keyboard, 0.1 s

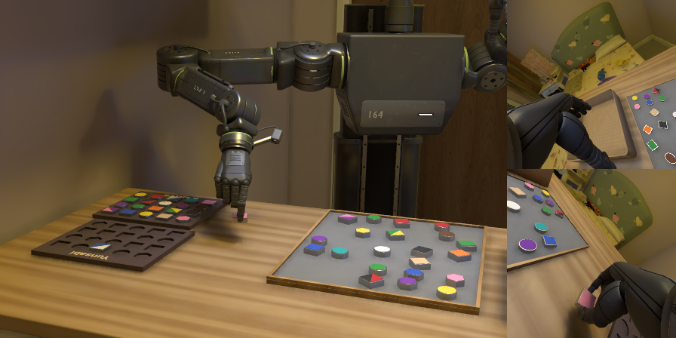R -21 360 1184, 0 100 0, -5 0 -100, 14, tips 13 20 104, 13 58 105, 6 37 56, -8 35 50, -18 34 45. L 423 42 1145, 0 100 0, -5 0 100, 81, tips 13 10 103, 18 -89 104, 3 -90 105, -11 -90 102, -24 -88 86. Base. Camera 415, 0 23 97, 100 -1 0

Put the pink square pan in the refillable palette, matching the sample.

R> a24 s4 e1 x14
